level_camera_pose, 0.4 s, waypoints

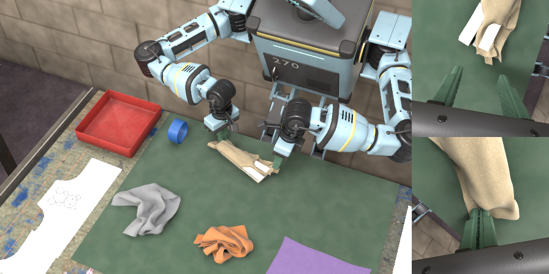R 11 1289 1115, 1 100 0, -78 1 -63, 1. L 183 1201 954, -15 99 8, 44 -1 90, 51. Base. Camera 2158, -3 75 66, 100 3 0
R503822529501600500422501437001 L546800488485599508544499590051 B500500500

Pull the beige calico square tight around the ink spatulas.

R503823529501600501422501437000
